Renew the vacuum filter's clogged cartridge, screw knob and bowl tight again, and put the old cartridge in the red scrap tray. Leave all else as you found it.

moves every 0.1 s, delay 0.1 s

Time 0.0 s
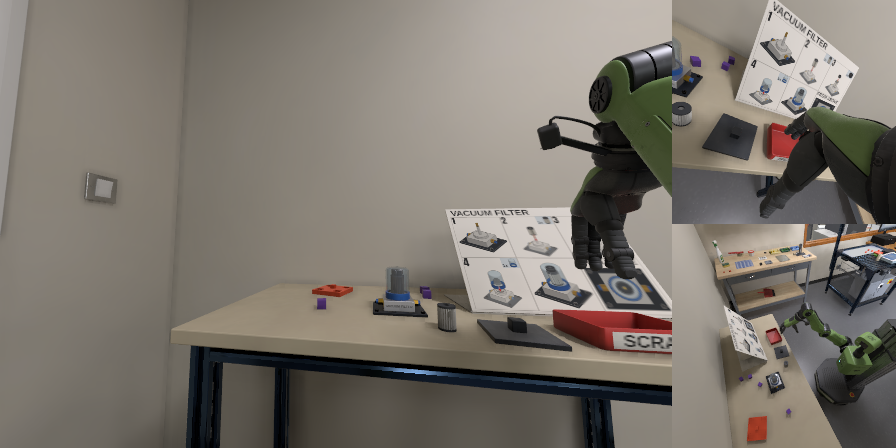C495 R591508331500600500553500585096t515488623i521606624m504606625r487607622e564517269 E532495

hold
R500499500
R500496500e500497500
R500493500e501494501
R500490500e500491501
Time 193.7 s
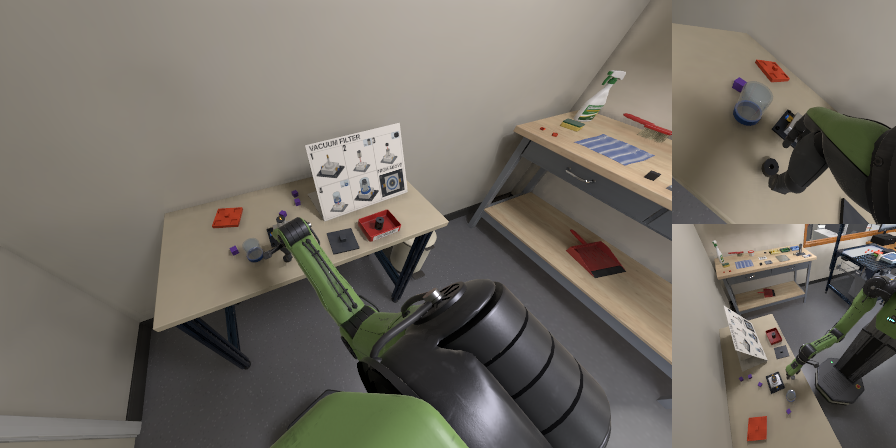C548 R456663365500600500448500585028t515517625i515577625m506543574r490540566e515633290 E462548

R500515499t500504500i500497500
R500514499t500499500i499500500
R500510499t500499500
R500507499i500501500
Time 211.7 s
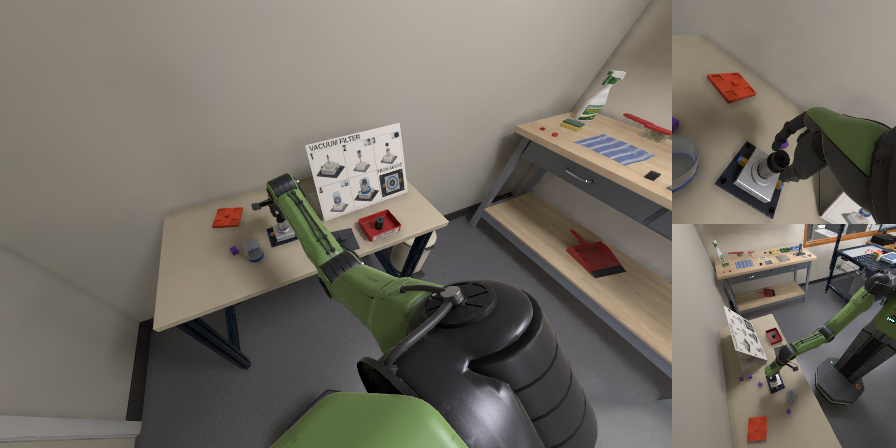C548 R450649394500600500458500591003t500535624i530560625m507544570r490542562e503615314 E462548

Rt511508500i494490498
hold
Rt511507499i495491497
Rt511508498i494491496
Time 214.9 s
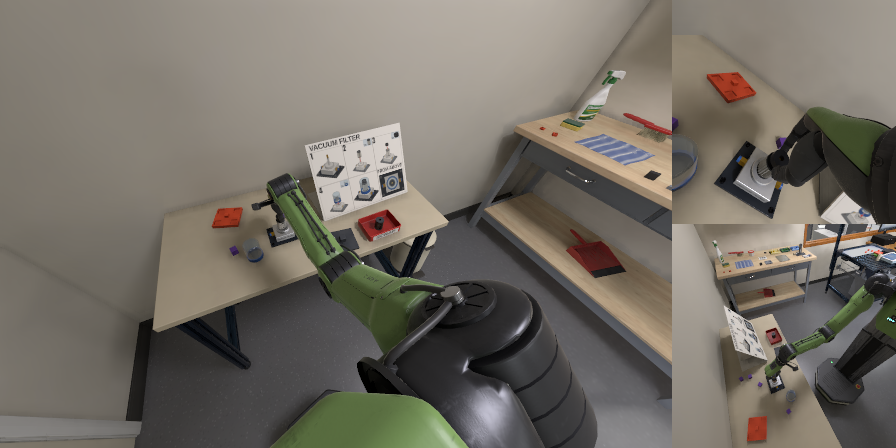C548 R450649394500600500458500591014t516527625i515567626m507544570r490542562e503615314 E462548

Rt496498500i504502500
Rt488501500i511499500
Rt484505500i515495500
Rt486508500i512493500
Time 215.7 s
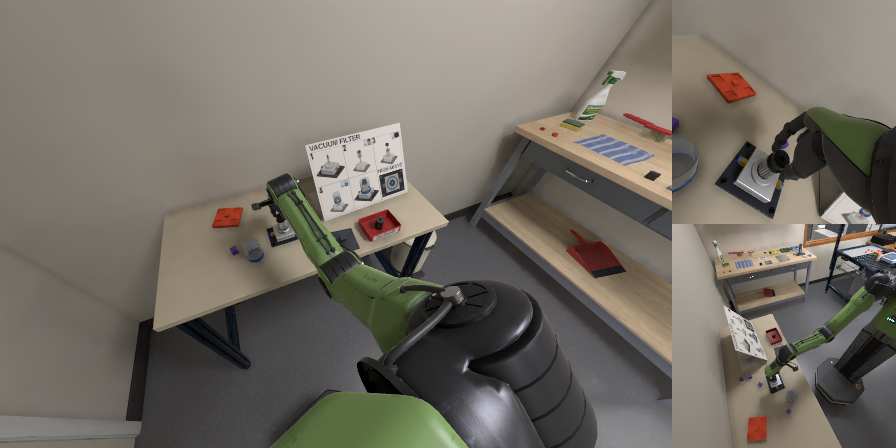C548 R450649394500600500458500591003t501535625i530560626m507544570r490542562e503615314 E462548

Ri494490497
Ri494490496
Rt511508498i493490496
Rt513509498i493490496
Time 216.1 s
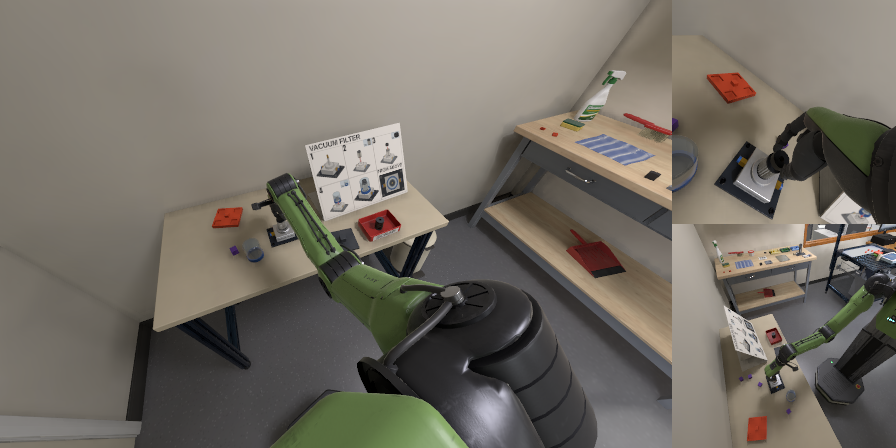C548 R450649394500600500458500591006t503533625i526562626m507544570r490542562e503615314 E462548

Rt513510497i493490496
Rt513511497i494489496
Rt512513496i495487496
hold
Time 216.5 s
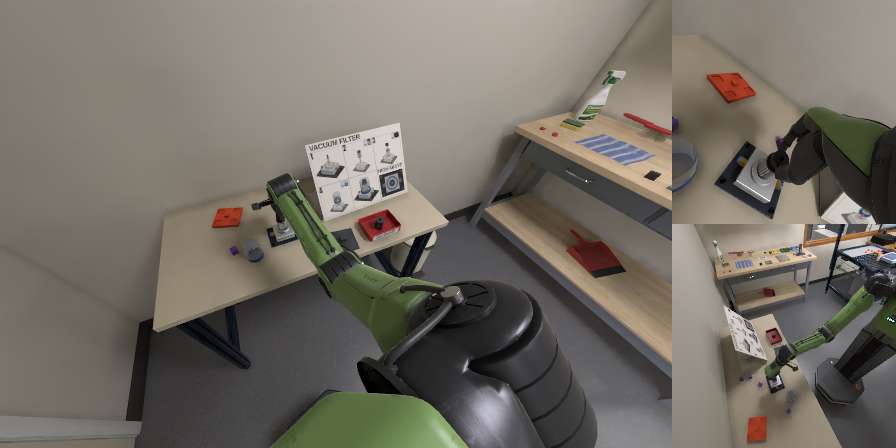C548 R450649394500600500458500591011t513529625i517565626m507544570r490542562e503615314 E462548

Rt504500499i498500499
Rt502497499i499503499
Rt501496500i499504500
Rt498497500i502503500
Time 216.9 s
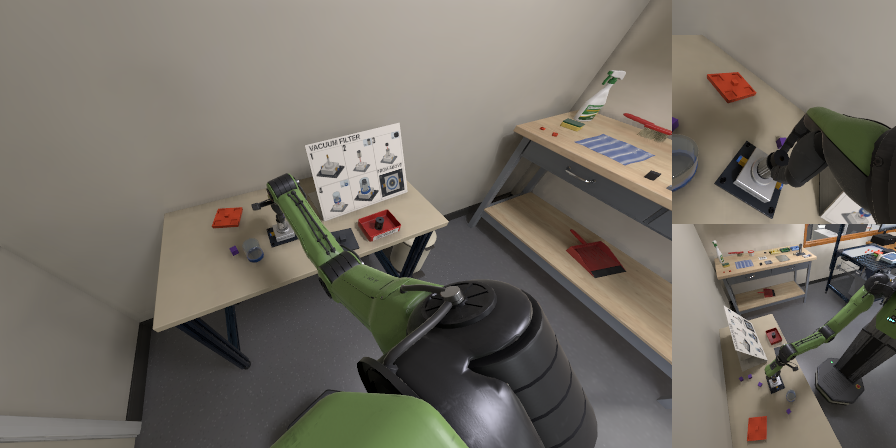C548 R450649394500600500458500591015t517526624i515568625m507544570r490542562e503615314 E462548

Rt490499500i508500500
Rt485504500i514496500
Rt484507500i514493500
Rt492509500i508492500
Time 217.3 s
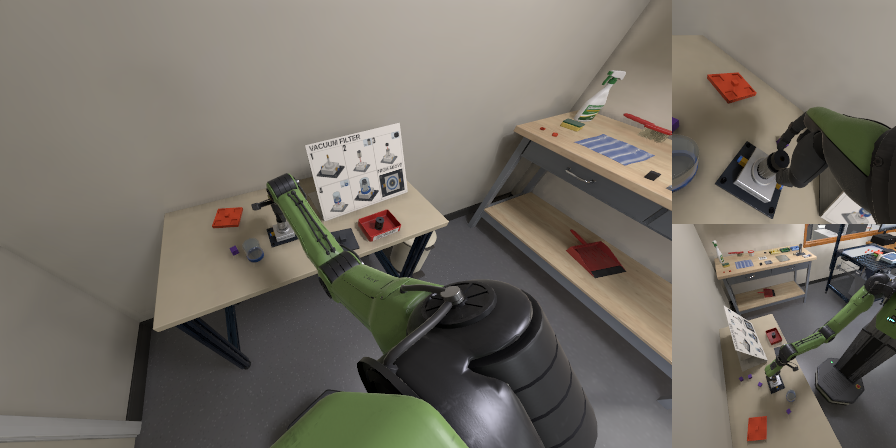C548 R450649394500600500458500591012t502528625i529566626m507544570r490542562e503615314 E462548

Rt501510499i500490498
Rt509512498i494488497
Rt510512498i493488496
Rt510507500i494491498
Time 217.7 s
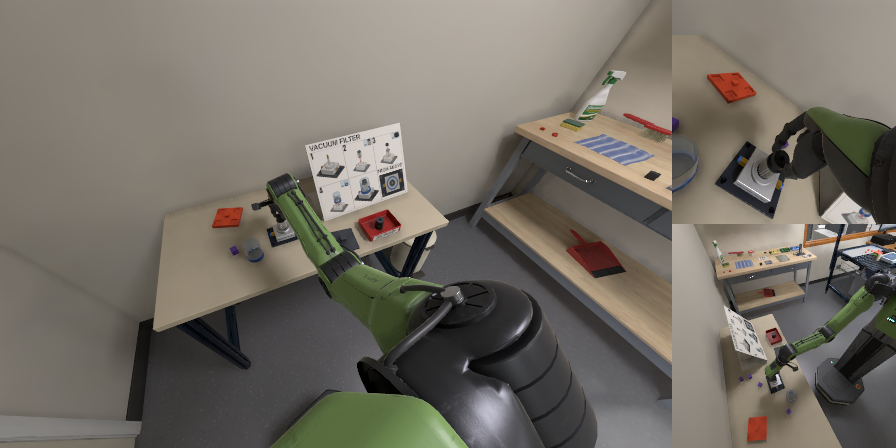C548 R450649394500600500458500591001t502536624i529559625m507544570r490542562e503615314 E462548

Rt511507499
Rt511507499i494491497
Rt512508498i494491496
Rt512509497i493491496
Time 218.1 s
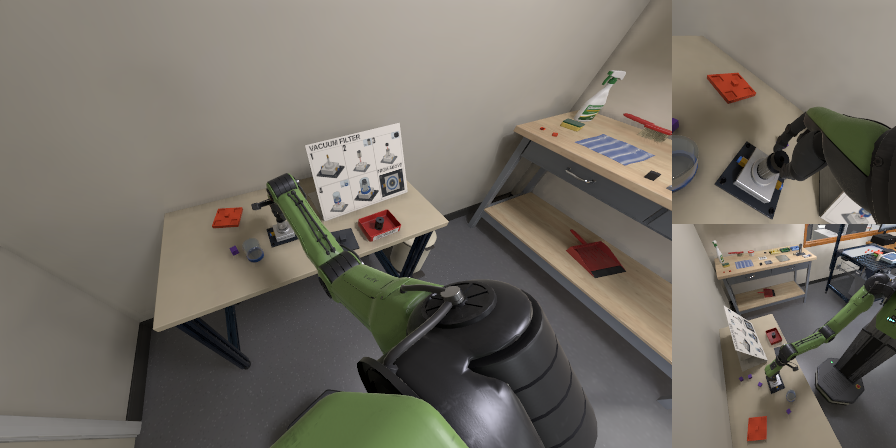C548 R450649394500600500458500591006t505532625i525562626m507544570r490542562e503615314 E462548

Rt512511496i493490495
Rt512512496i494489496
Rt510513496i496488496
Rt508514496
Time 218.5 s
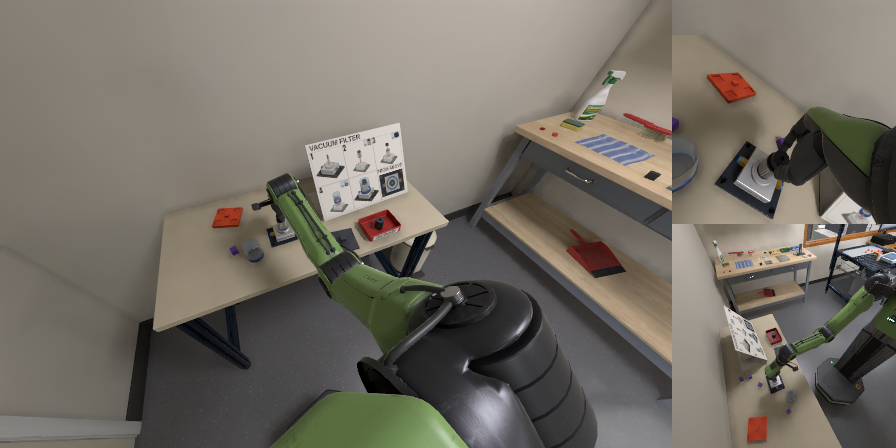C548 R450649394500600500458500591011t514529625i516565626m507544570r490542562e503615314 E462548

Rt503498499i498502500
Rt502496499i499505500
Rt500496500i500504500
Rt494498500i506502500
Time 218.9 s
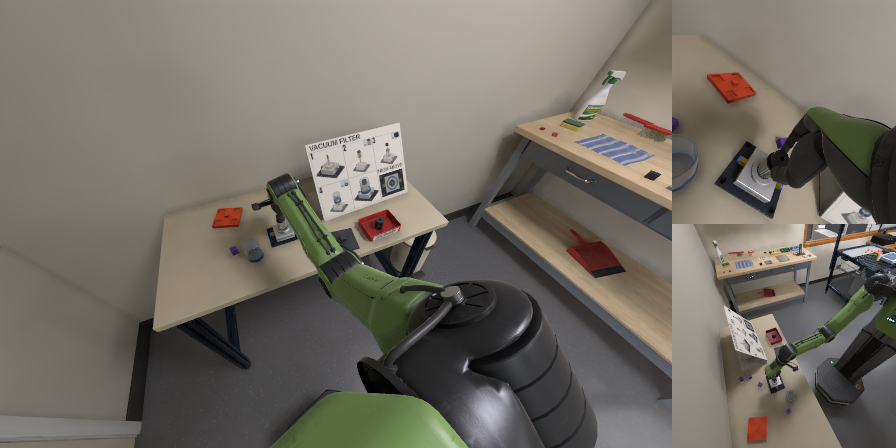C548 R450649394500600500458500591016t517526624i515569626m507544570r490542562e503615314 E462548

Rt486502500i512498500
Rt484506500i515494500
Rt488508500i511492500
Rt497509500i503491499
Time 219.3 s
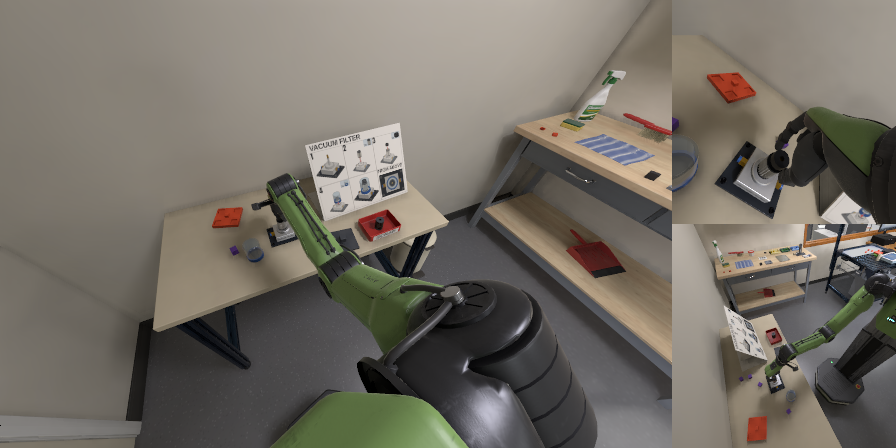C548 R450649394500600500458500591010t500530625i531564626m507544570r490542562e503615314 E462548

Rt506512499i496489498
Rt510513498i493488496
Rt511508499i494490497
Ri494491497
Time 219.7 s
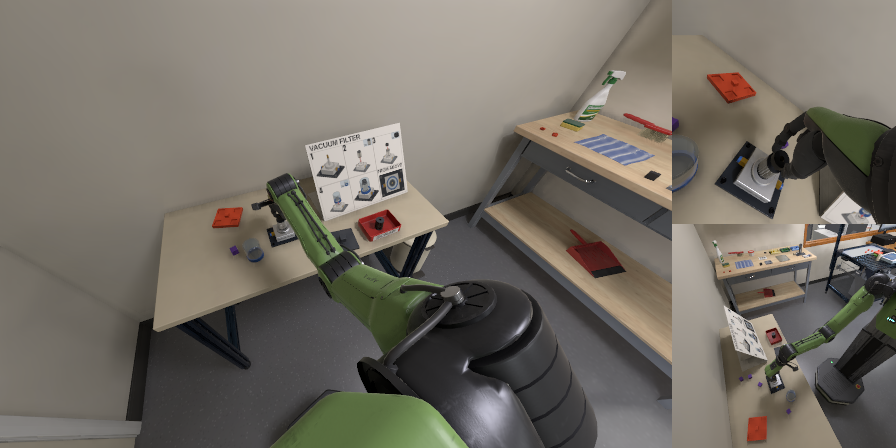C548 R450649394500600500458500591002t502535624i529560626m507544570r490542562e503615314 E462548

Rt511507499i494491497
Rt512508498i493491496
Rt513509497i493491496
Rt513510497i493490496
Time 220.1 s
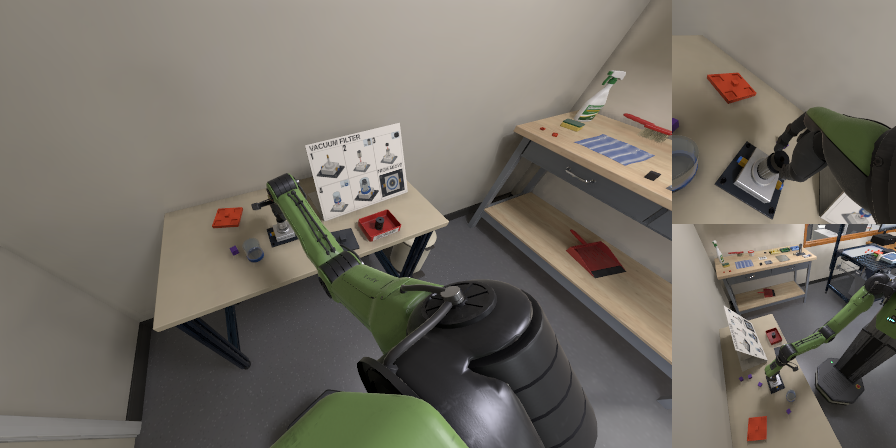C548 R450649394500600500458500591008t506531625i524563626m507544570r490542562e503615314 E462548

Rt512512496i494489496
Rt511513496i495488496
hold
Rt505500500i498500500
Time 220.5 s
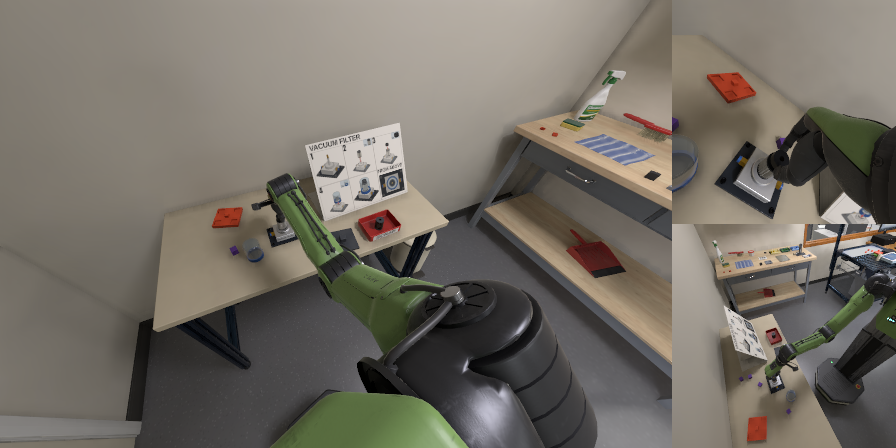C548 R450649394500600500458500591012t515528625i515565626m507544570r490542562e503615314 E462548

Rt502497500i499504500
Rt501496500
Rt497498499i503503499
Rt490501500i510500500
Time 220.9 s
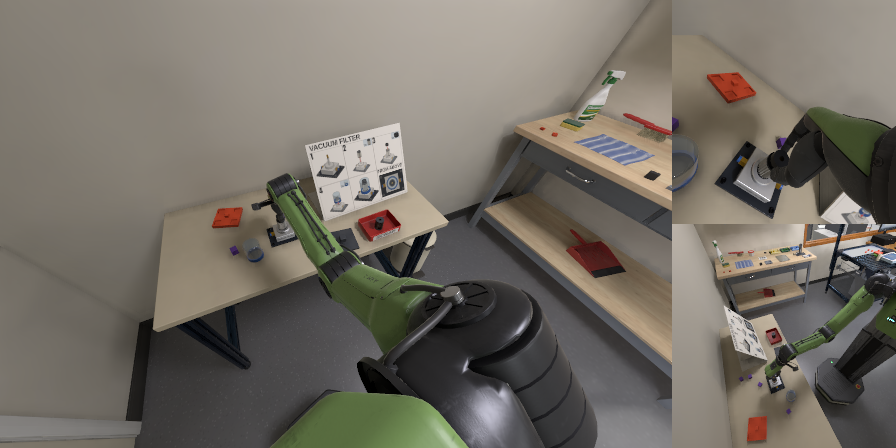C548 R450649394500600500458500591017t516525625i515569625m507544570r490542562e503615314 E462548

Rt485505500i515496500
Rt486508500i514493500
Rt493509499i506492499
Rt503511499i498490498
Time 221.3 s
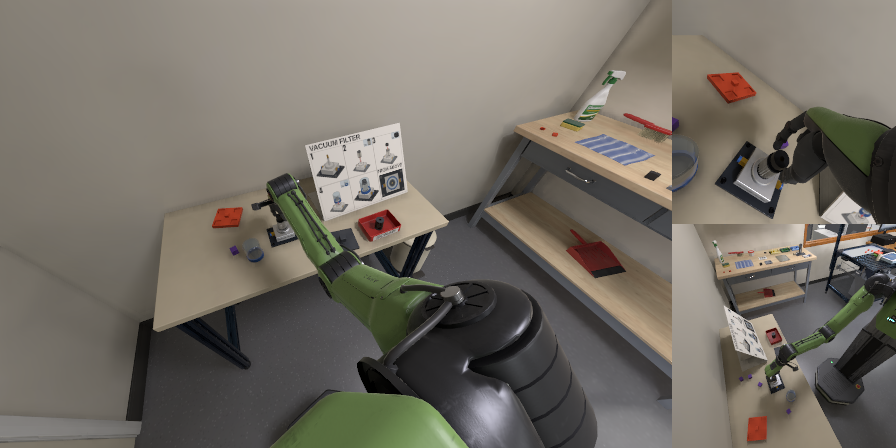C548 R450649394500600500458500591007t499532625i532563625m507544570r490542562e503615314 E462548

Rt509512498i493487497
Rt511508500
Rt511507500i494490498
Rt511507499i494491497
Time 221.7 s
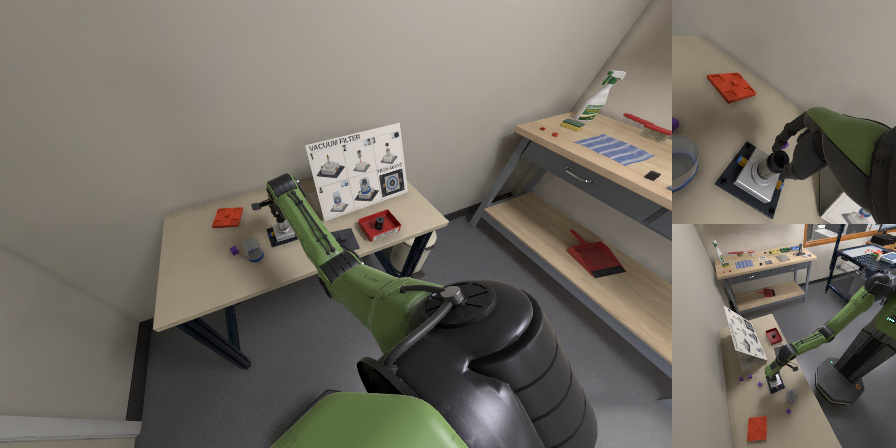C548 R450649394500600500458500591004t503534625i529560626m507544570r490542562e503615314 E462548

Rt511508498i493491496
Rt511509497i493490496
Rt511510497i493490496
Rt512512496i494489496
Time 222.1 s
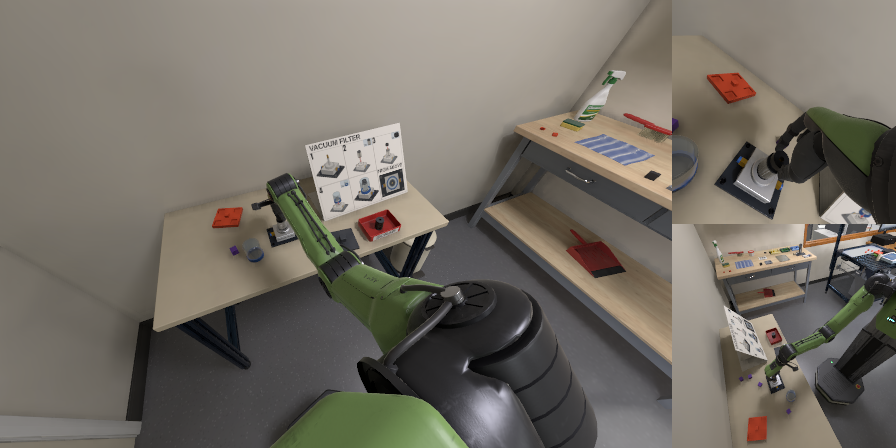C548 R450649394500600500458500591009t508530625i522564626m507544570r490542562e503615314 E462548

Rt511513496i495488496
Rt509513496
Rt504513496
Rt502508498i500492498
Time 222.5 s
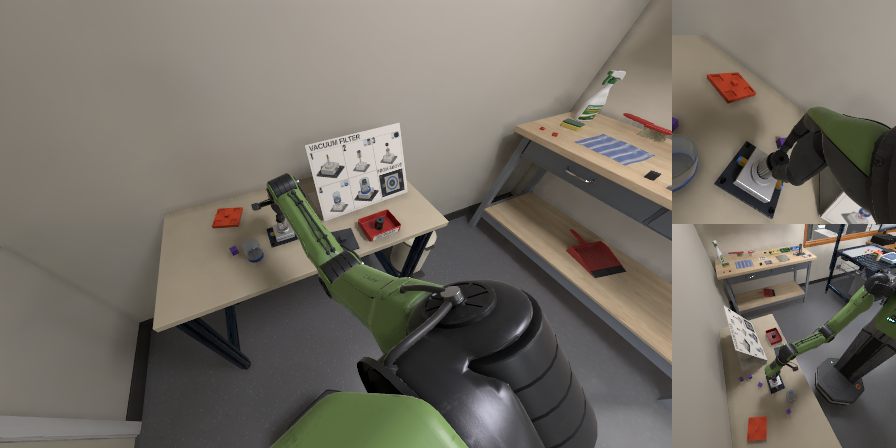C548 R450649394500600500458500591011t516529625i516565626m507544570r490542562e503615314 E462548

Rt501500499i499501499
Rt502496500i499505500
hold
Rt501497500
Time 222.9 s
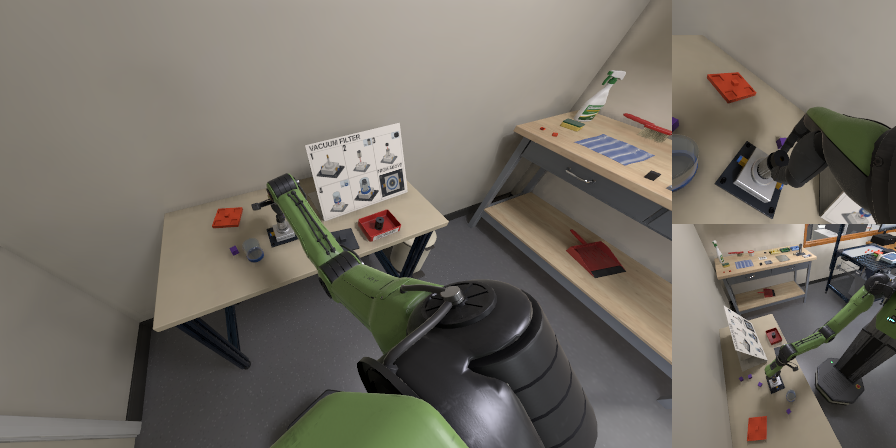C548 R450649394500600500458500591016t517526625i515569626m507544570r490542562e503615314 E462548

Rt499498500i500501500
Ri501500500
Rt500501500i500499500
Rt499500500i500500499m500499503r500499502
Rm500499504r500498504
hold
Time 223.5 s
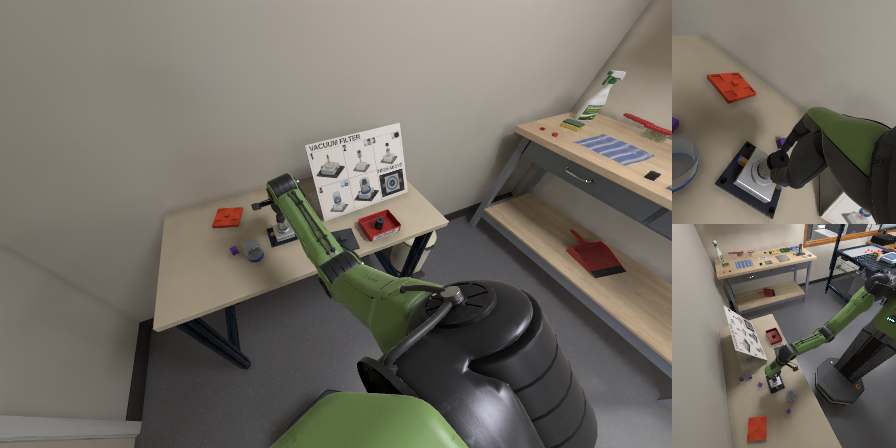C548 R450649394500600500458500591017t516525625i515569625m507544572r490541564e503615314 E462548

R500501500i500500501m500500502
R499502500
R499502500
R499501500
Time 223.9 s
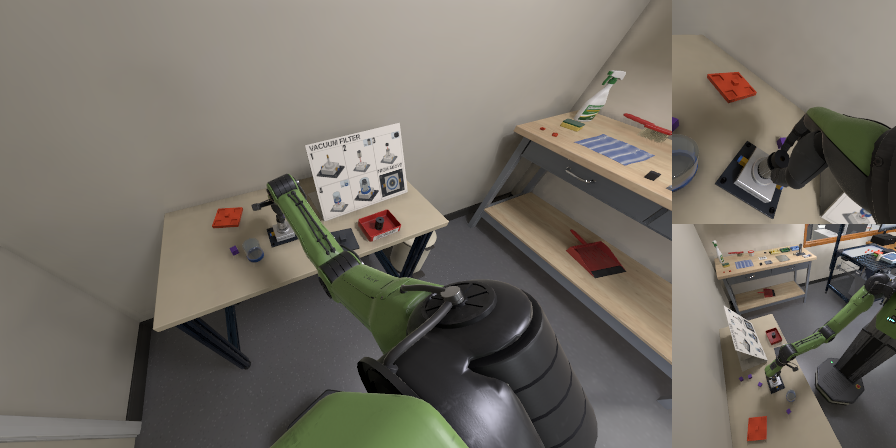C548 R450650394500600500458500591017t516525625i515570626m507543574r490540566e503615314 E462548

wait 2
Rt499506500i500493500
hold
Rt500506500i501493500
Rt500503499i500495499
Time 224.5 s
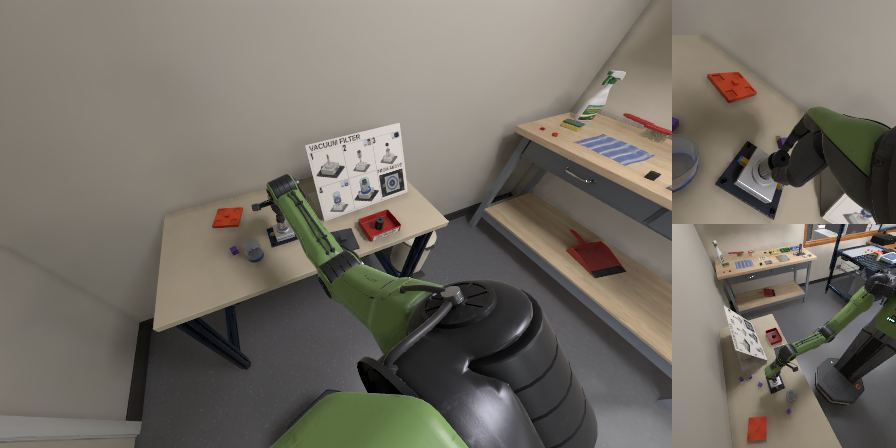C548 R449650394500600500458500591012t515528625i515565626m507543574r490540566e503615314 E462548

Rt501507498i501491497m500500499r500501499
Rt501512497i502487496m500500497r500500497
Rt501513497i502487496
Rm500500497r500500497
Rm500500497r500500497
Rm500500497
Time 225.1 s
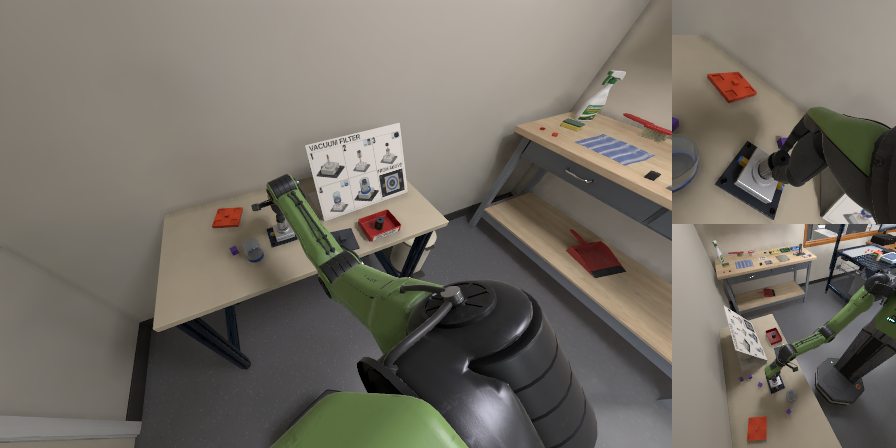C548 R449650394500600500458500591011t515528625i515564626m507544570r490540562e503615314 E462548

Rm500500497r500500497
hold
Rm500500497r500501497
hold
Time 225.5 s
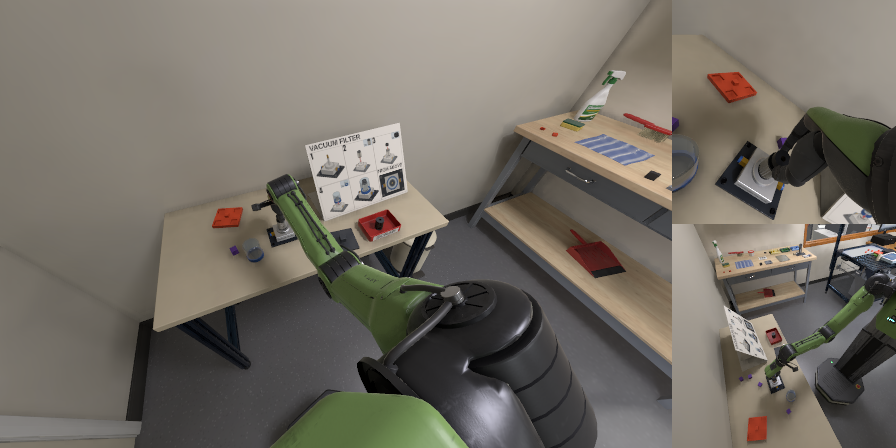C548 R449650394500600500458500591011t515528625i515564626m507544567r490540559e503615314 E462548

Rm500500497r500501498
hold
hold
Rm499501499r500502499
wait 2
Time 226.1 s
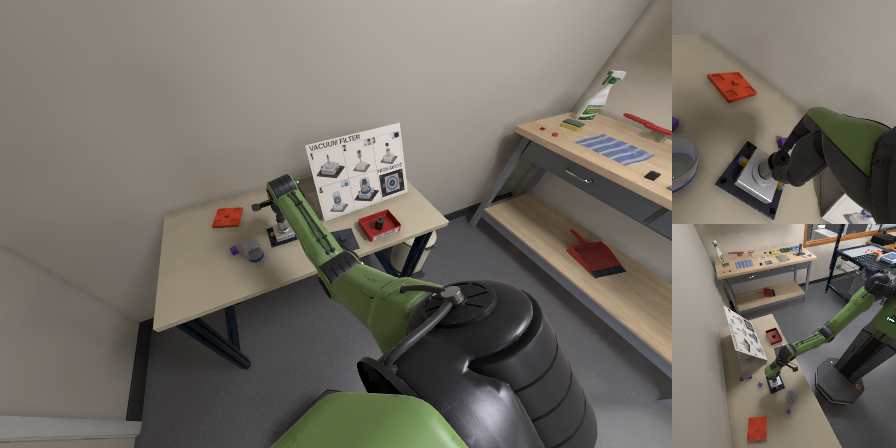C548 R449650394500600500458500591012t515528625i515564626m506545563r490543556e503615314 E462548

Rt501510497i502490497m500500501r500499501
Rt500499500i500501500m500499502r500499502
Rt499495500i500505500m500499503r500499503
Rt495496500i504504500m500500503
Rt489500500i510500500r500500502
Rt486505500i514495500m500500502
